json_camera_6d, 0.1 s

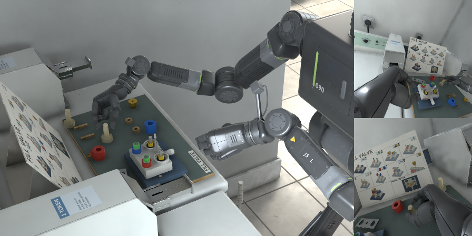R -220 22 1806, 4 94 -34, -100 4 -1, 12, tips 16 28 125, 15 67 125, 7 43 74, -10 40 66, -21 39 59. L 72 49 1502, -41 7 91, 85 -33 41, 6, tips 15 -31 124, 15 -63 126, 6 -43 74, -10 -40 66, -21 -39 59. Base. Camera 1141, -3 -81 -59
{"right": {"position": [-0.220, 0.022, 1.806], "rotation": [-0.006, -0.342, -0.940, -0.999, 0.042, -0.009], "gripper": 0.012, "thumb": [0.016, 0.028, 0.125], "index": [0.015, 0.067, 0.125], "middle": [0.007, 0.043, 0.074], "ring": [-0.010, 0.040, 0.066], "little": [-0.021, 0.039, 0.059]}, "left": {"position": [0.072, 0.049, 1.502], "rotation": [-0.326, -0.942, -0.079, 0.851, -0.328, 0.411], "gripper": 0.006, "thumb": [0.015, -0.031, 0.124], "index": [0.015, -0.063, 0.126], "middle": [0.006, -0.043, 0.074], "ring": [-0.010, -0.040, 0.066], "little": [-0.021, -0.039, 0.059]}, "base": [0.000, 0.000, 0.000]}

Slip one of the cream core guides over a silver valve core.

{"right": {"position": [-0.219, 0.022, 1.806], "rotation": [-0.006, -0.342, -0.940, -0.999, 0.042, -0.009], "gripper": 0.009, "thumb": [0.016, 0.032, 0.125], "index": [0.015, 0.065, 0.125], "middle": [0.007, 0.043, 0.073], "ring": [-0.010, 0.041, 0.066], "little": [-0.021, 0.039, 0.059]}, "left": {"position": [0.072, 0.049, 1.502], "rotation": [-0.326, -0.942, -0.079, 0.851, -0.329, 0.410], "gripper": 0.007, "thumb": [0.016, -0.031, 0.124], "index": [0.015, -0.062, 0.125], "middle": [0.006, -0.043, 0.074], "ring": [-0.010, -0.040, 0.066], "little": [-0.021, -0.039, 0.059]}, "base": [0.000, 0.000, 0.000]}
